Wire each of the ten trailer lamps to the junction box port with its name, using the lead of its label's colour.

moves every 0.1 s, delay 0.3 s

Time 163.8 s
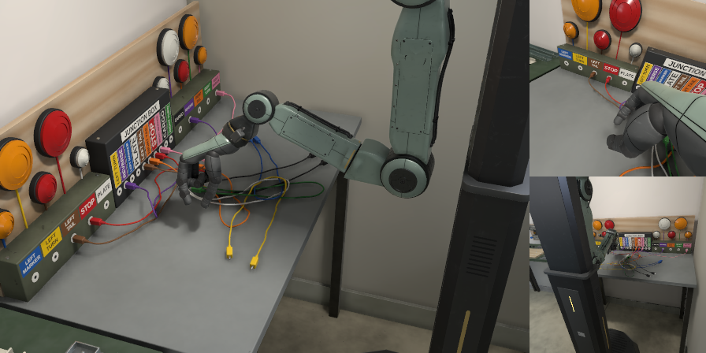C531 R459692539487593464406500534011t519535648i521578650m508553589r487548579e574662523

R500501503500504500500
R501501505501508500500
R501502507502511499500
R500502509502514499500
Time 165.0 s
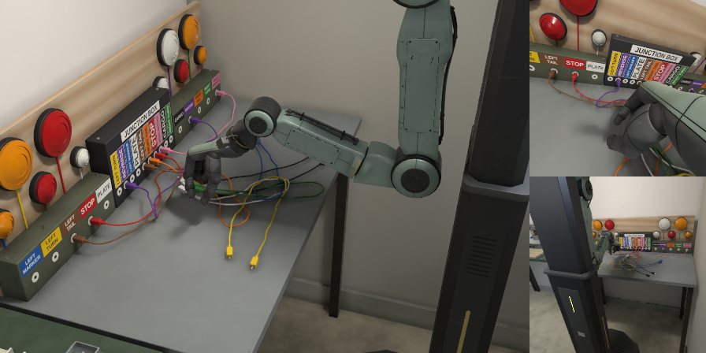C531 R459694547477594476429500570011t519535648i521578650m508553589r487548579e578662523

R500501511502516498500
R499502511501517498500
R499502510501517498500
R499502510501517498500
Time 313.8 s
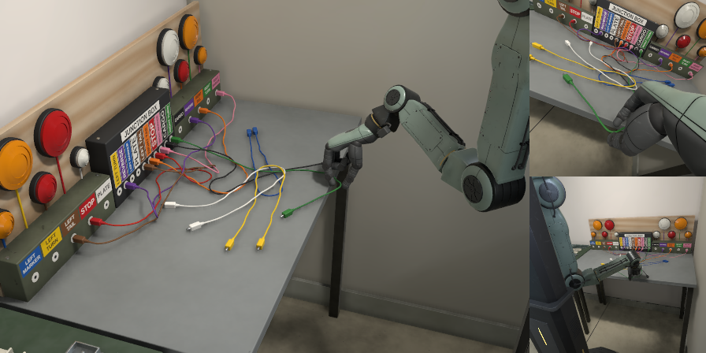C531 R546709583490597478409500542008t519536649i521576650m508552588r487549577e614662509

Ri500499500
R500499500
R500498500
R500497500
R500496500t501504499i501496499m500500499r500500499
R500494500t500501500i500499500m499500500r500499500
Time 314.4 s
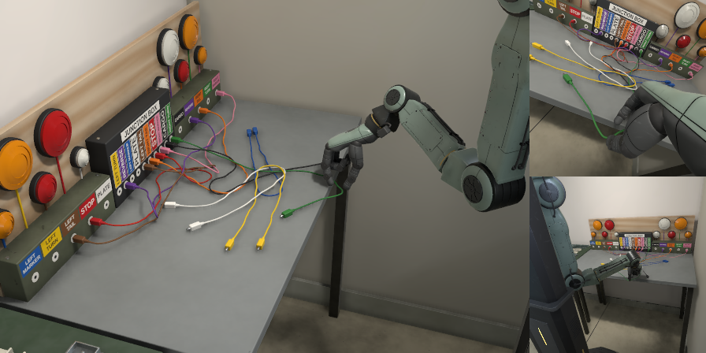C531 R546708583490597478409500542012t519534649i521578650m508553589r487549580e614662509

R500491500t500503500i500498500
R499487499501499500500t500505499i500495499m500500498r500500498
R494485497502498499500t500499500i500501500m500500501r500501500
R488485495503497499500r500500501
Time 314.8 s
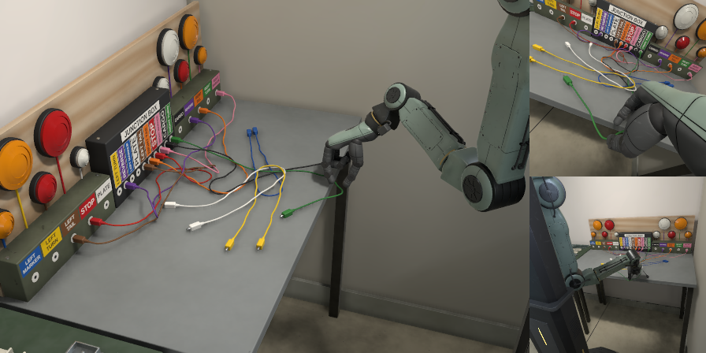C531 R546707583490597478409500542009t520536648i521576650m508553589r487548579e614662509

R481485492504495498500
R478485490505494498500
R482489492505495499500
R488494495503496499500
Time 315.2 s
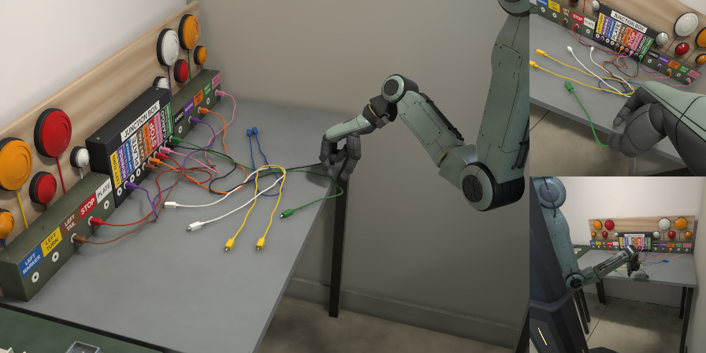C531 R544701582491598481408500540008t520537648i521576650m508553589r487549579e614662509

R494497497
hold
hold
R498500499501498500500
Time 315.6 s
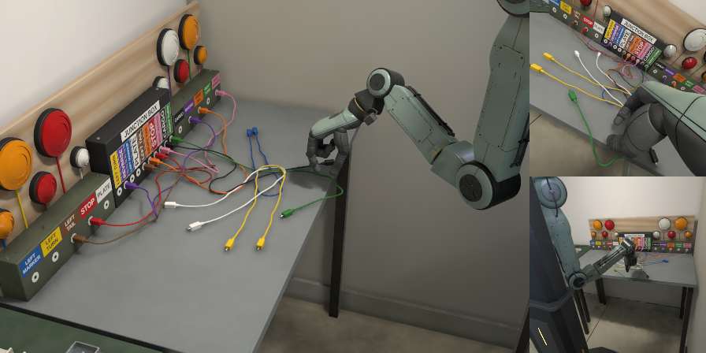C531 R536696580496599487405500532010t519535648i521577650m508553590r487548580e612662512

R495499497502496500500
R491498495503493500500
R487497494505490499500
R484497492506488499500
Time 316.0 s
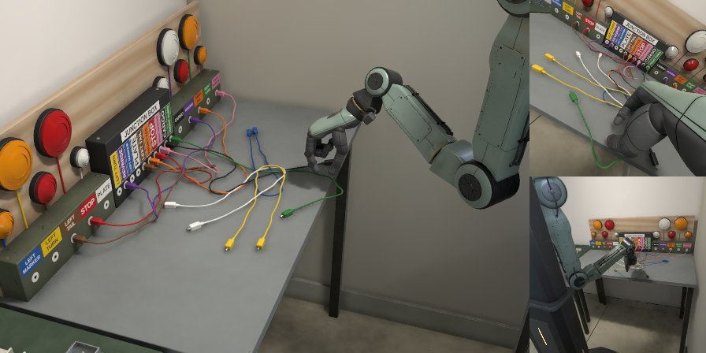C531 R535696579496599487405500531010t519535648i521577650m508553590r487548580e612662512

R482497491506486499500
R481497490506485500500
R481497490507485500500
R482498490507485501500
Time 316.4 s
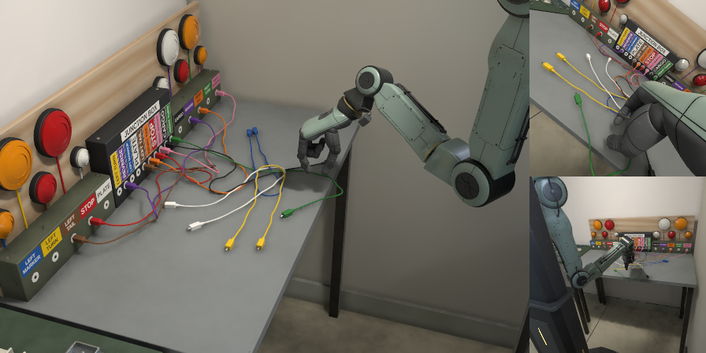C531 R530695577499600494401500517010t519535648i521577650m508553590r487548580e610662514

R482498490506485501500
R482498491506485501500
R481499491506485502500
R481500490506485503500
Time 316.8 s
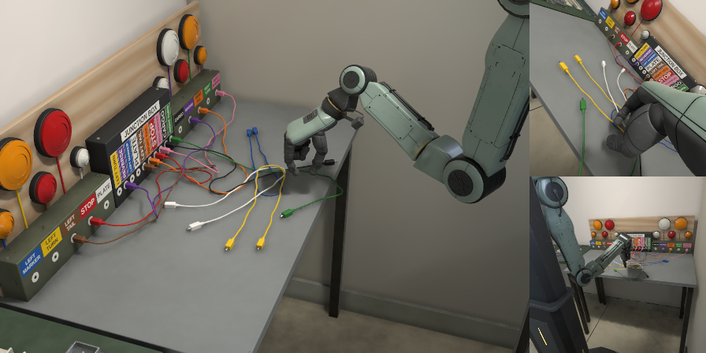C531 R521694573500600504400500494010t519535648i521577650m508553590r487548580e606662517

R482500490506485503500
R483500490506485503500
R483500491506486503500
R482500491506486503500
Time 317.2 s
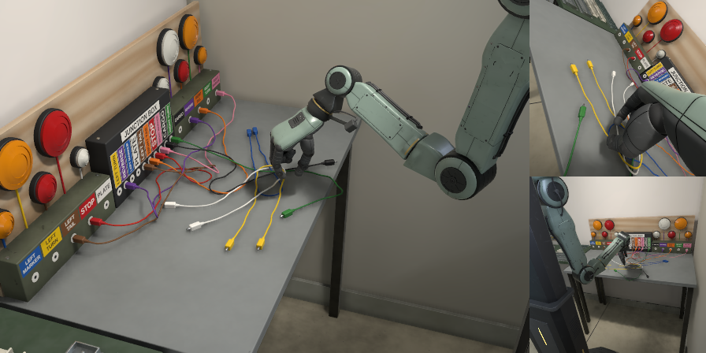C531 R513693570496599514404500471010t519535648i521577650m508553590r487548580e602661519

R482500491506485504500
R483500491505485505500
R483500492505485505500
R483500491505485505500
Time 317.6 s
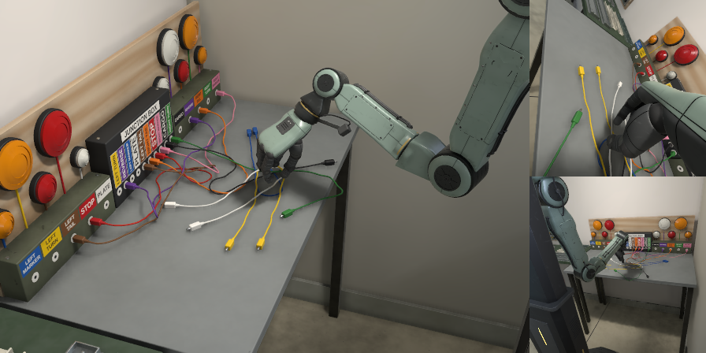C531 R504693566488597522413501451010t519535648i521577650m508553590r487548580e599660521

R483500491504485505500
R483500492504485505500
R483501492504485505500
R483501492504485506500
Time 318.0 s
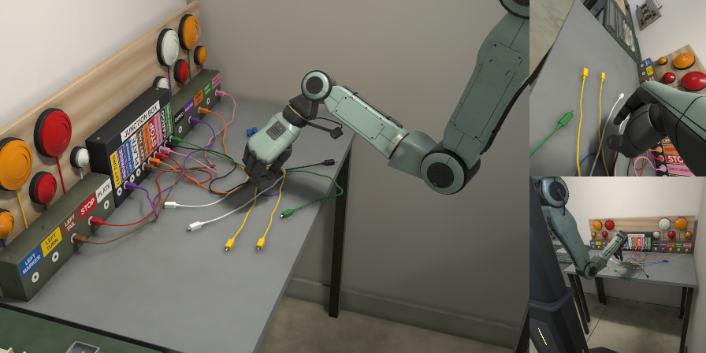C531 R496693563476594526427500432010t519535648i521577650m508553590r487548580e595659523

R483500492503485506500
R483501492503485506500
R483502493503485506500
R483503492502486507500
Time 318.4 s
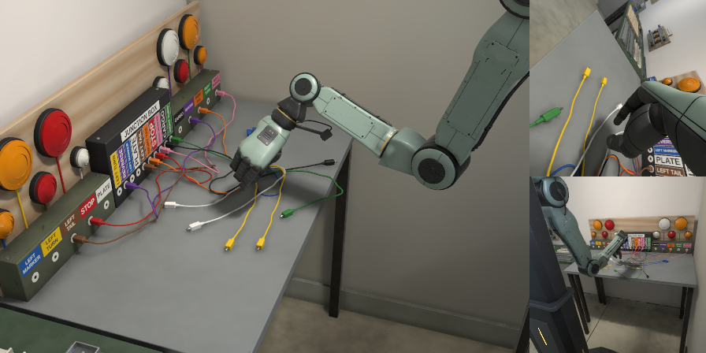C531 R488693560463590525444500417010t519535648i521577650m508553590r487548580e591658525

R483502493502486507500
R483503493501485506500
R483503493501485506500
R485504494501487506500
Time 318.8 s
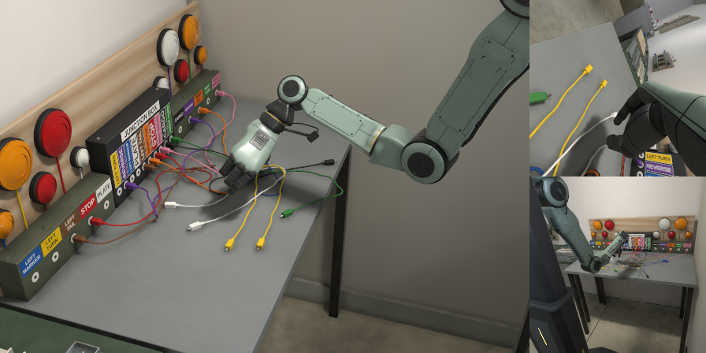C531 R479694556450584519464500407010t519535648i521577650m508553590r487548580e585656528

R487503495501489505500
R491501496500492504500
R495501497500495502500
R497500499500497501500
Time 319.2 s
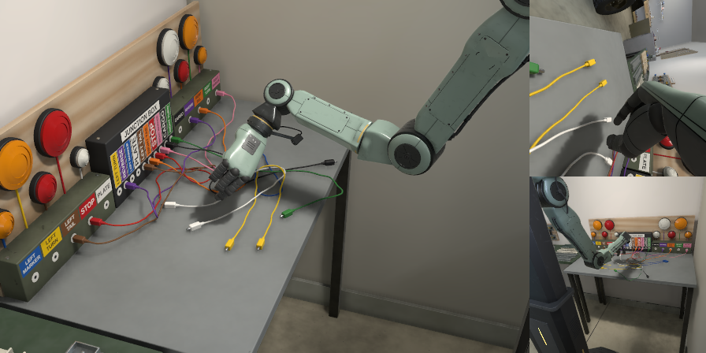C531 R472695553439579509485500401010t519535648i521577650m508553590r487548580e578653532

hold
hold
hold
B504500500
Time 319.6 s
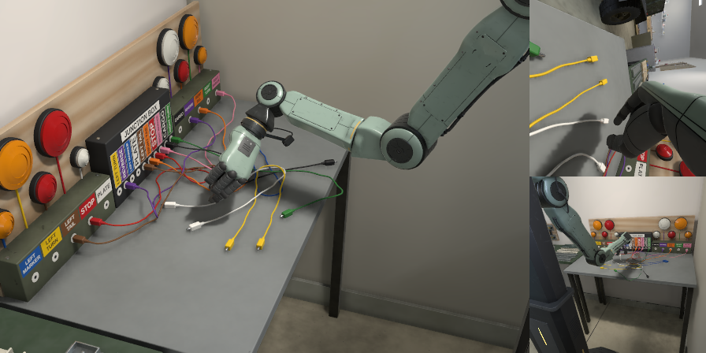C531 R468695552436576504494500400010t519535648i521577650m508553590r487548580e575651534

B514500500
B528500500
B539500500
B546500501
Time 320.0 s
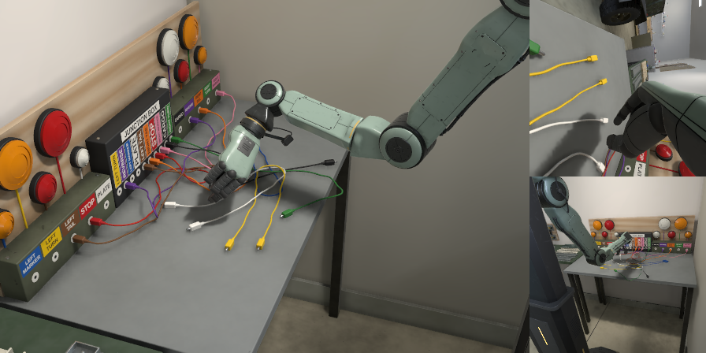C531 R468695552435576504495500400010t519535648i521577650m508553590r487548580e574651534

B547500501
B543500501
B533500500
B520500500
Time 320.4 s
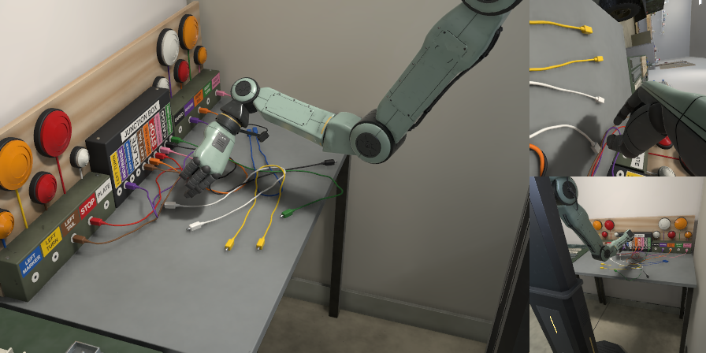C531 R450696558436576504495500400010t519535648i521577650m508553590r487548580e560651539

hold
hold
hold
hold
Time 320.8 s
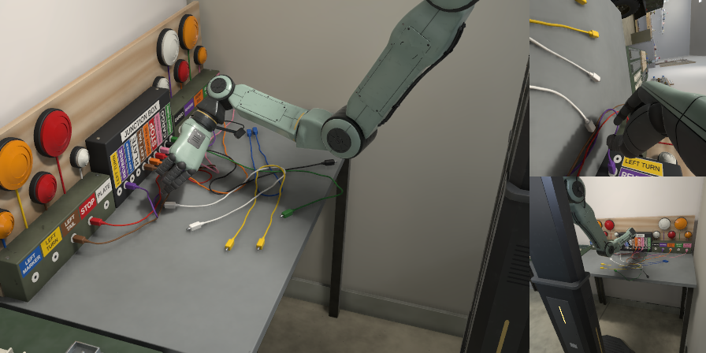C531 R438696562436577504495500400010t519535648i521577650m508553590r487548580e546651544

hold
R499507501
R501513501
R503520501
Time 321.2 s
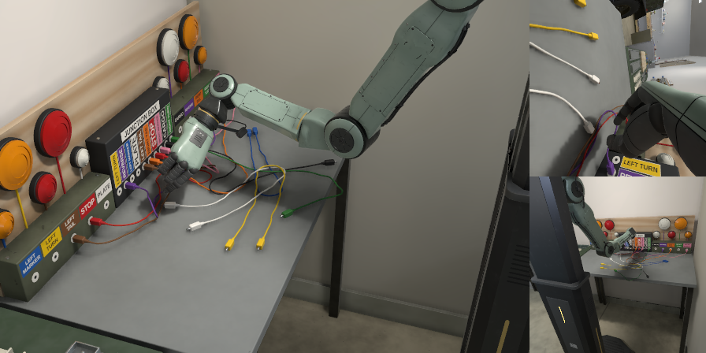C531 R439695562436576504495500400010t519535648i521577650m508553590r487548580e546651544

R503525501
R502524501
R501518501
R500511500
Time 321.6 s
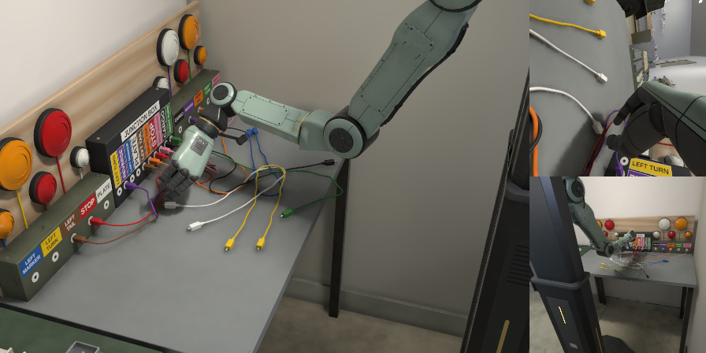C531 R440702562436576504495500400010t519535648i521577650m508553590r487548580e546651544

R500506500
hold
R500500500
Rt500501500i500499500
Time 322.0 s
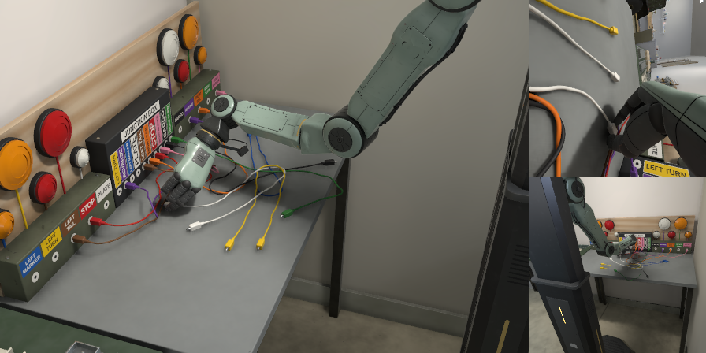C531 R440709563436576504495500400010t519535648i521577650m508553590r487548580e546651545

Rt500504500i500496500
hold
Rt500504500i500496500
R500501500t500503500i500496500
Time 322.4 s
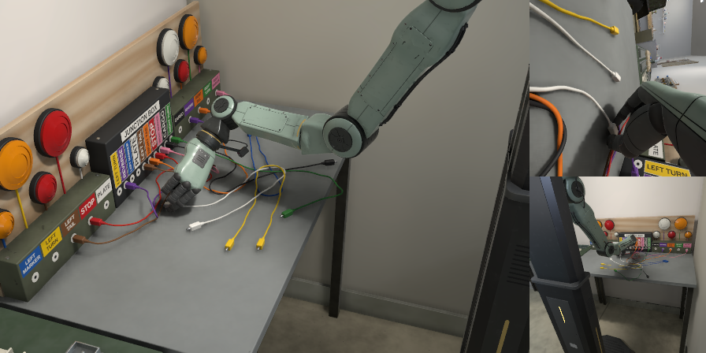C531 R440710563436576504495500400010t519536648i521576650m508553590r487548580e546651545

Rt500503500i501496500
Rt500503500i501495500
R500501500500500499500t500499500i500498500
Rt500506498i501492497m500500498r500501498
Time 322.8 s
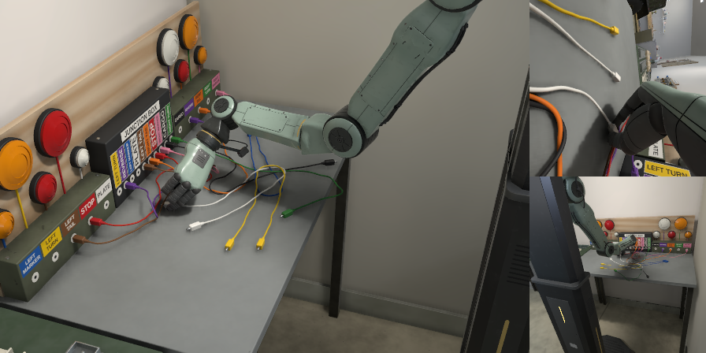C531 R440710562436576504495500400003t520540648i521572650m508553590r487548580e546651545

Rt501513496i502486495m500499496r500500496
Rt502517494i503483493
Ri503484494m500500496r500500496
Rt502516495i503483494m500500496r500500497
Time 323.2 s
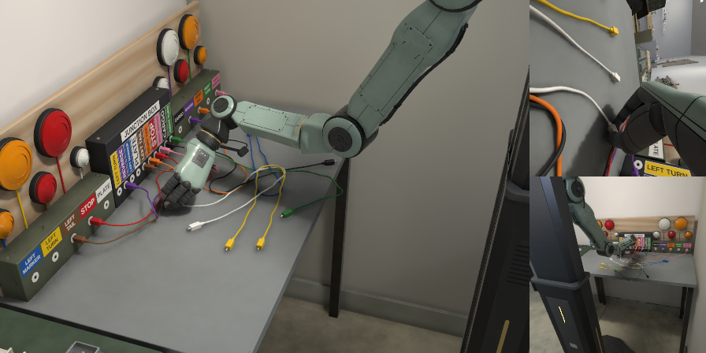C531 R440710562436577503495500400001t520541648i521570650m508553589r487549579e546651545

Rm500500496r500500497
Rm500500496r500501497
R503501500m500500496r500501497
R506500500
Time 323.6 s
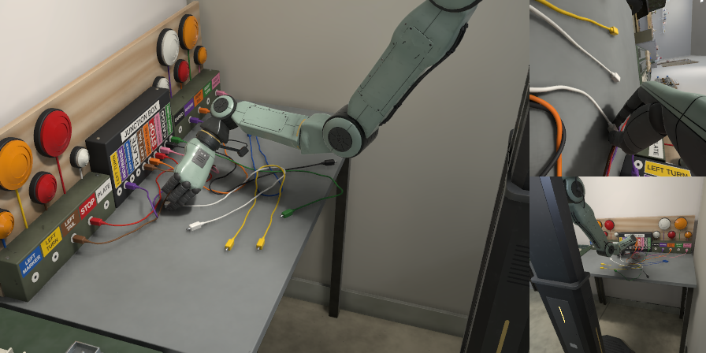C531 R440710562436577503495500400000t519542648i522570650m508552584r487548574e546651545

R509496500m500500497r500501497
R511490500t502513496i502486495m500501497r500501497
R509484500t501508498i501491497
R507482500t501507498i501492497m500501498r500501498
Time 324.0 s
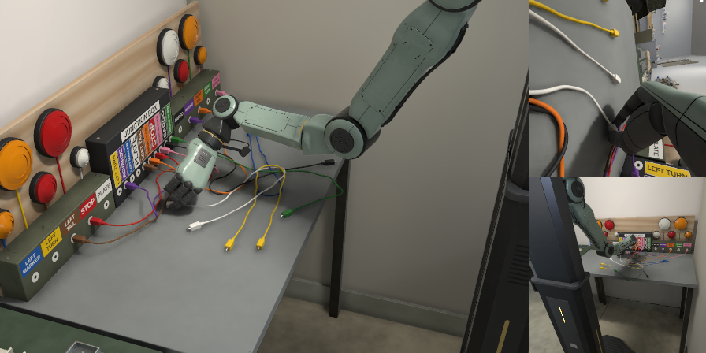C531 R442709562436577504495500400000t519542648i522569650m508552579r487549571e547651544

R504486500t501506498i501493498r500502499
R502491500t502509498i502491498
R500495500t501507498i501493498
R500498500
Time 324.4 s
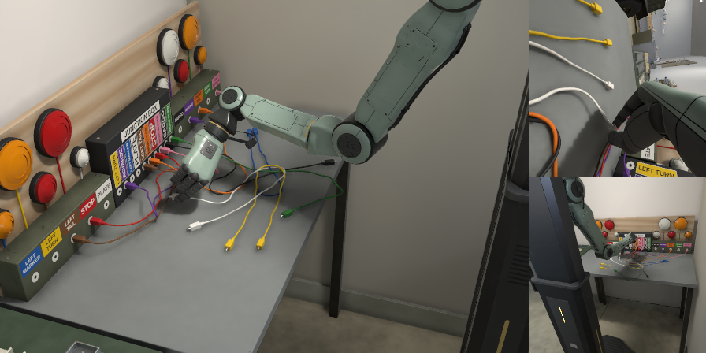C531 R446703562436577504495500400001t519542648i521570650m508554576r486551567e550653543

hold
Rt501507498
R499500501
R497498503500501500500
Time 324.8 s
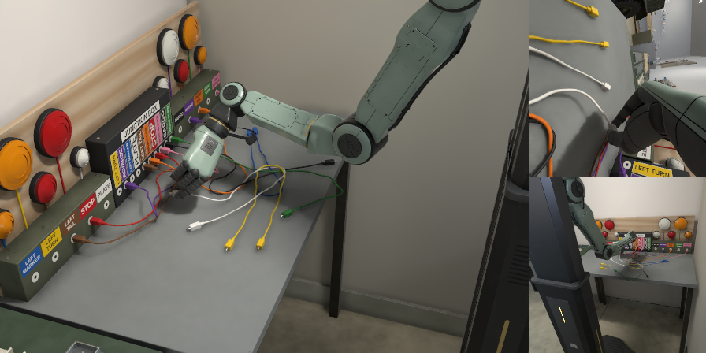C531 R446701562436577504495500400001t520542648i521570650m508554576r487552567e551653542

R493495506501503500500
R486492512502505500500
R480490518503507500500
R475491523504510500500
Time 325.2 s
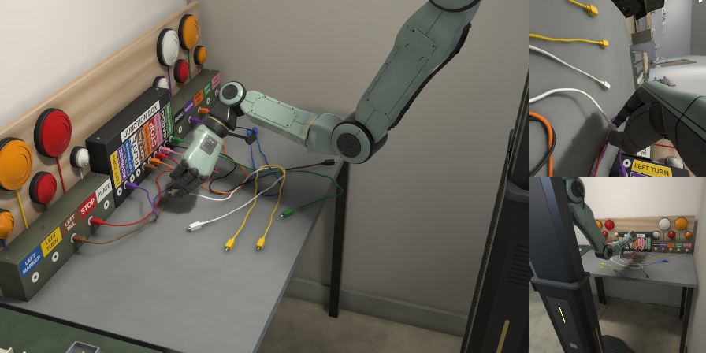C531 R445700563436577504493500400001t520542648i521570650m508554576r487552567e550653543

R472493527505511500500t501508498i501492497
R473498527505511500500t502510497i502490497
R476503524505510499500t502512496i502488496
R481507519504508499500t502514496i502487496
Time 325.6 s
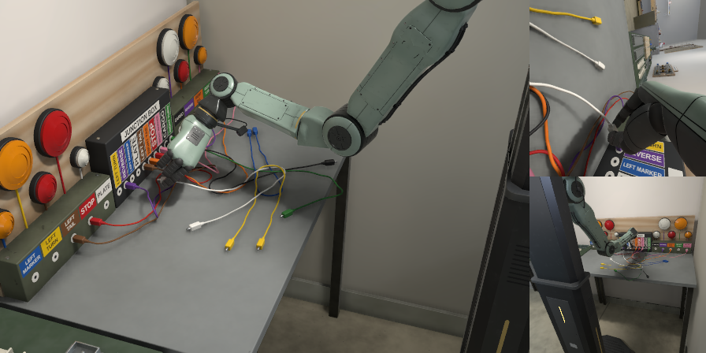C531 R436697573438577516481505402001t520542648i521570650m508554576r487552567e546650546

R485509513503506500500t502515495i502485494
R490509507t502517495i503483494
R494506503
R497503501t502514495i502486495
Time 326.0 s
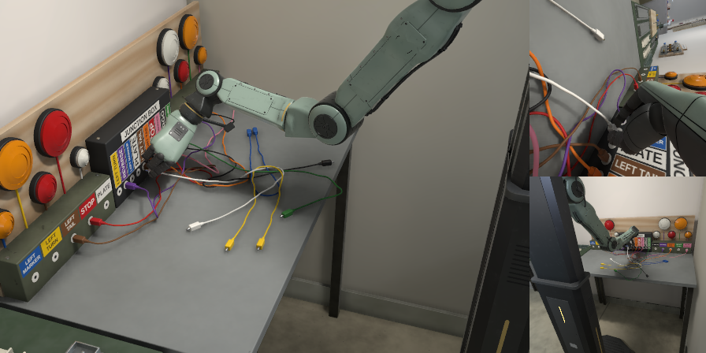C531 R427698583442576529469512406000t520542648i522570650m508554576r487552567e538645550

Rt502508498i501491497
Rt502506498i501493498
Ri501493498
Rt501507498
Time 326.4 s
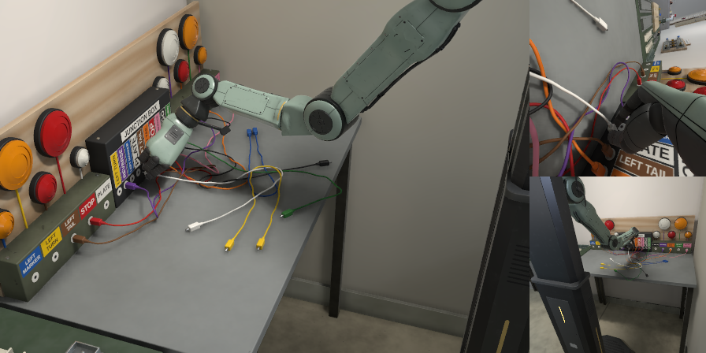C531 R424701585442576530467512406000t520542648i522570650m508554576r487552567e535643551

hold
hold
R498501500500499500500
R496501501501498500500
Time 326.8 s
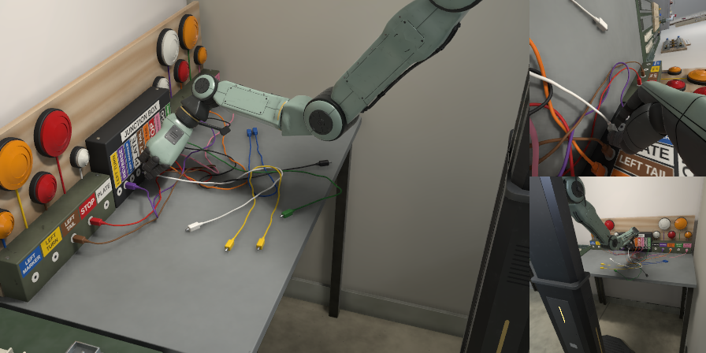C531 R424701585442576530467512406001t520541648i521570650m508554576r487552567e535643551

R494501502501498500500
R493501502
R494500502
R496500501
R497500501
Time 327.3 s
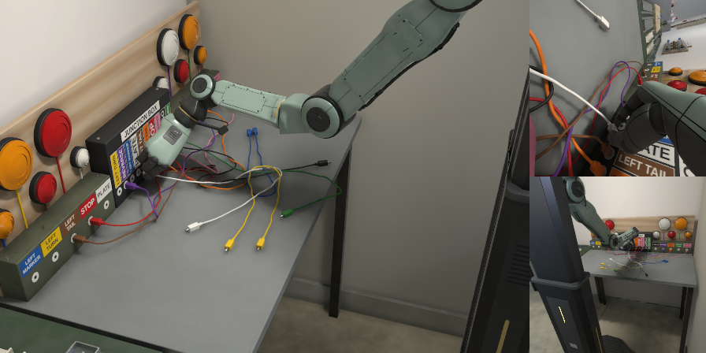C531 R423701585442576530469513406001t520541648i521570650m508554576r487552567e534642552

R496500501t501508498i501492498
R496500501t501510497i502490497
R496500501t501512496i502488496
R497500501500500500500t501514496i502487495
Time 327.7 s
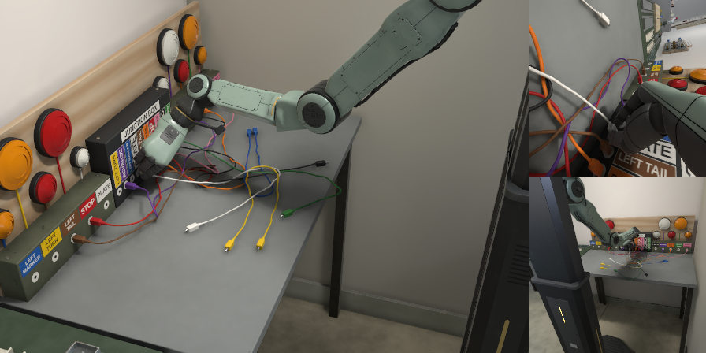C531 R421701586442576529470513406001t520542648i521570650m508554576r487552567e531640553

Rt501515495i502485494
Rt501517495i503483494
Rt501517494
Rt501520493i503482493
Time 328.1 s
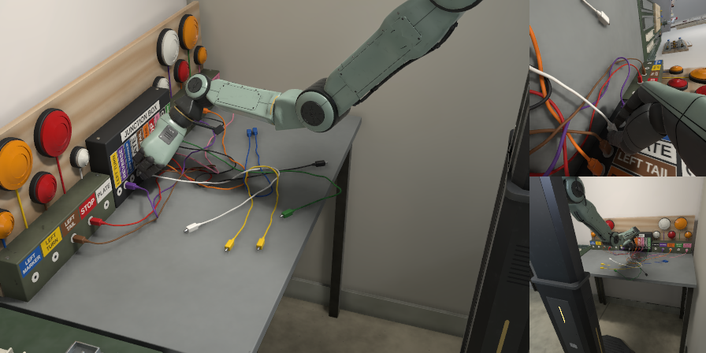C531 R420701586442576529470513406001t521542648i522569650m508554576r487552567e531639553

R497500501t501521493i502479492
Rt501521492
R496501502
R495501502i504479491
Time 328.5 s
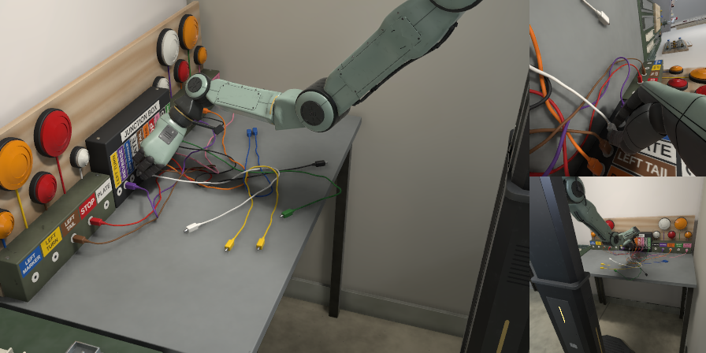C531 R420701586442576529470513406000t521542648i523569650m508554576r487552567e531639553

R494500503
R494500503
R493500503
R493500503
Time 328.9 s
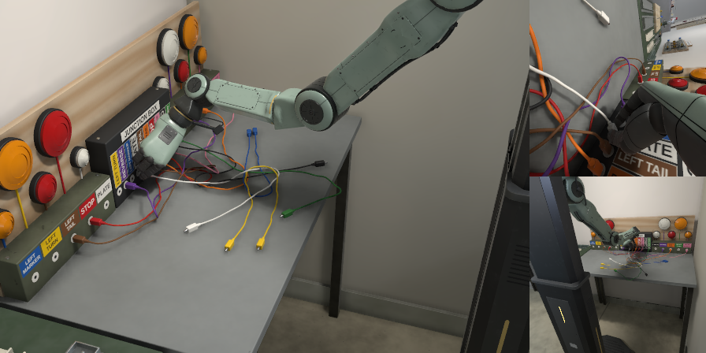C531 R420702586442576529470513406000t521543648i521569650m508554576r487552567e530639554

R492500503
R492500503
R493500503
R494501503
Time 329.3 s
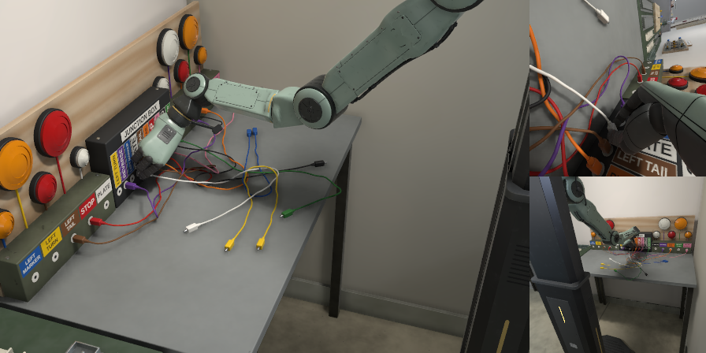C531 R419701586442576529470513406000t521543648i522569650m508554576r487552567e529638554

R494501503
hold
hold
R498500501t500519493i503480492
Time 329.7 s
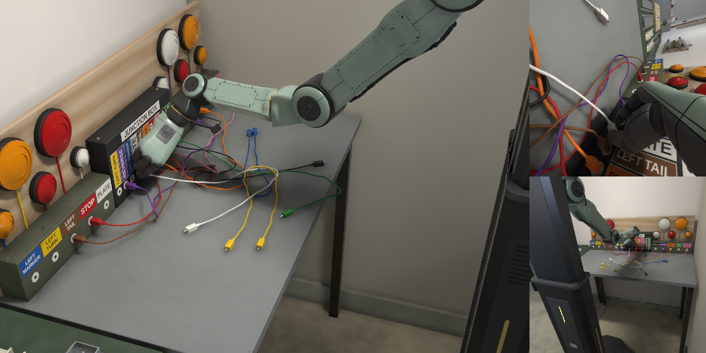C531 R419701587442576529470513406000t522543648i522569650m508554576r487552567e528637555

R502500500t500514496i502485495
R502500500t500505499i500495499
R502499500t501500500i500500499
Rt501500500i500500499
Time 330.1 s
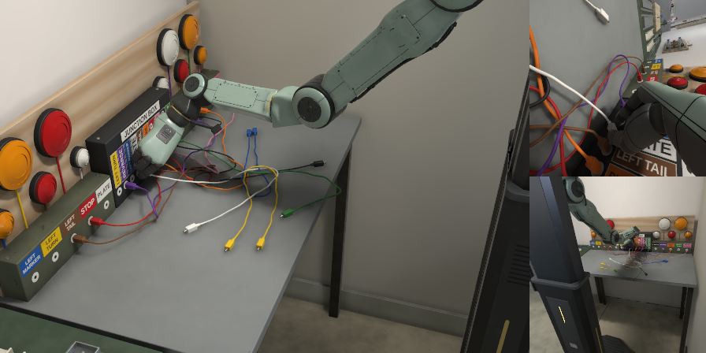C531 R419701586442576529470513406000t521543648i522569650m508554576r487552567e529638554

R501498500t501499499i501500499
R501495499
R503492499
R504492499t500499500i500499500
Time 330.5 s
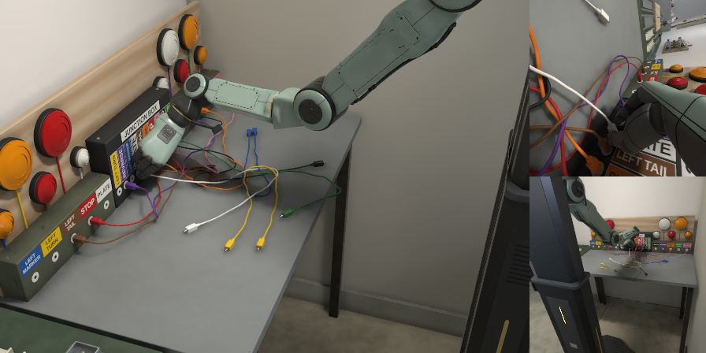C531 R419701586442576529470513406002t521541648i522572650m508554576r487552567e530639554

R505492499t500497500i499502500
R510489497500499500500t499496501i499505501m500499505r500498504
R517487493500498500500i499505500r500497508
R522488488499496500500t499497501i499503500m500499509r500497508
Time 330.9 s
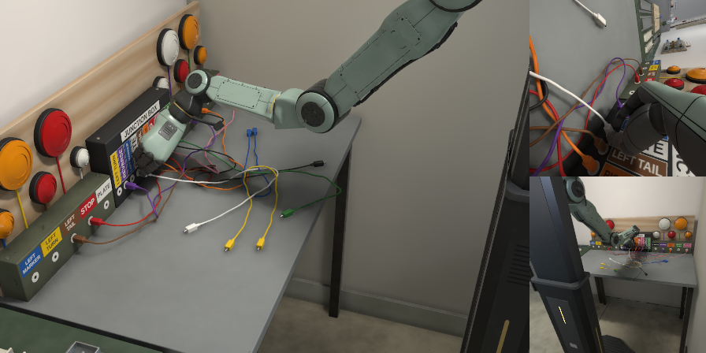C531 R420698586442576529470513406003t522540647i523571650m508554576r487552567e531640553

R525489484499493500500t499498501m500500505r500499507
R523495481498488500500m500501505r500499505
R520501479498485500500t499500500m500500503
R518504478498483500500t499500500m500500503
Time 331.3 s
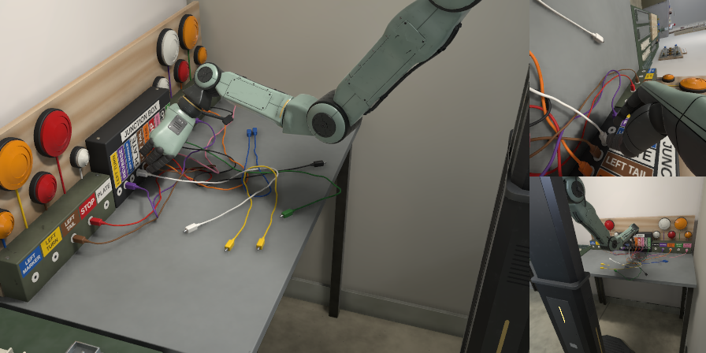C531 R428693582440576526474513404009t521536648i521577650m508552583r487549575e537645550

R517504476497482500500m500500503
R517505476497482499500
R517505476497482499500
R517505476497482499500m500500501
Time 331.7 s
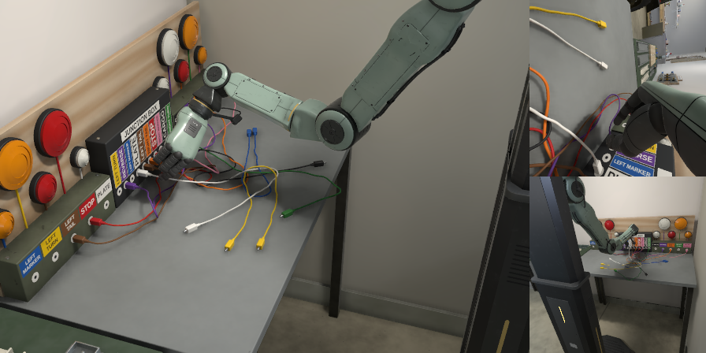C531 R437693571436576510496510401010t520535649i521577650m508552587r487548579e542648548

R516505476497482499500
R516505476498481499500
R515504475498481499500
R515505475498482498500
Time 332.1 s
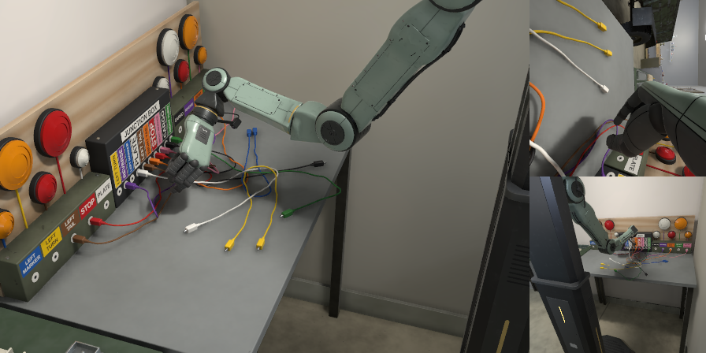C531 R444695560436576490523506403010t519535649i521577650m508553589r487548579e542648547

R515505476498483498500
R514504479498484498500
R512504482498487498500
R508503487499491499500
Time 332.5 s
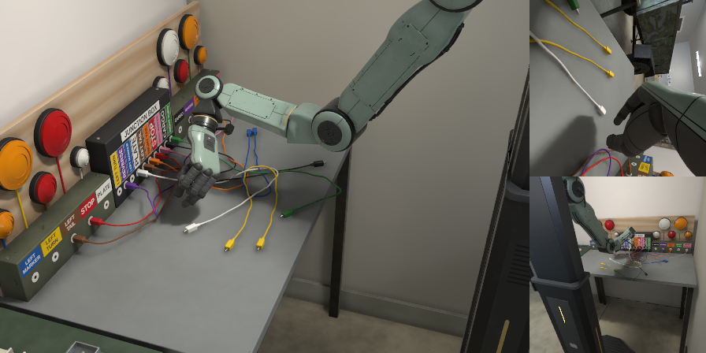C531 R451697548443577471548503413010t519535649i521577650m508553590r487548579e540647546

R505502492499495500500
R502500496
R501500499500499500500
hold
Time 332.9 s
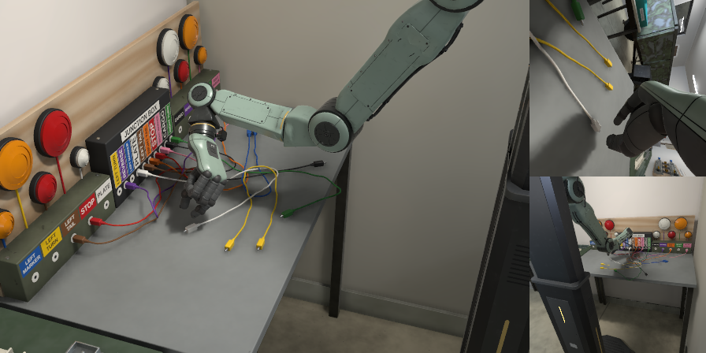C531 R455698540449577460563501422010t519535649i521577650m508553590r487548579e538647544

hold
R500505500
R500510500500500499500
R501516501
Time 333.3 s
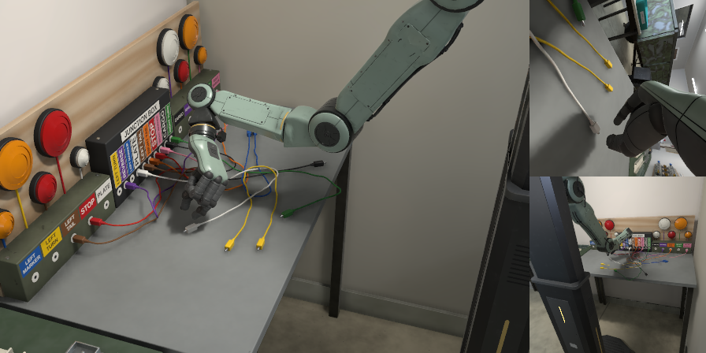C531 R456698540450576459564501423010t519535649i521577650m508553590r487548579e537647544

R501519501500501499500
R501518501
R501513501
R501508500
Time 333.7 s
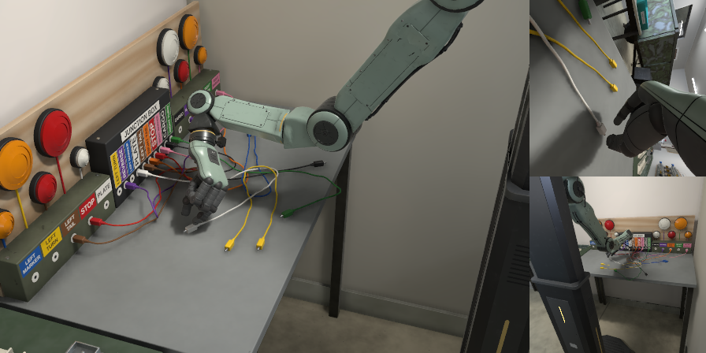C531 R456704540451577459564500423010t519535649i521577650m508553590r487548579e537646545

R500505500500500500500
hold
hold
Rt500503500
